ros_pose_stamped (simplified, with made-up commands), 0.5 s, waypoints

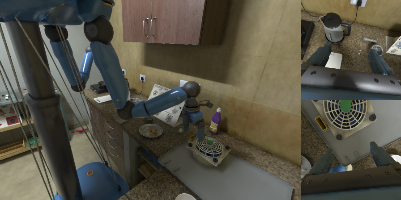R 295 -593 920, 8 -15 -98, -48 -87 9, 94. L 513 338 1087, 70 -12 -71, -16 -99 0, 94. Base. Camera -283 -775 1326, 73 57 -39, 63 -78 3
right_pose: {position: {x: 0.2946, y: -0.5926, z: 0.9201}, orientation: {x: 0.966, y: -0.242, z: 0.060, w: 0.063}}
right_gripper: {position: 0.0940}
left_pose: {position: {x: 0.5125, y: 0.3385, z: 1.0869}, orientation: {x: 0.920, y: -0.075, z: 0.382, w: 0.033}}
left_gripper: {position: 0.0940}
base: {forward: 0.0000, left: 0.0000, turn_left: 0.000}

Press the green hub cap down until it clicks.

finished: true
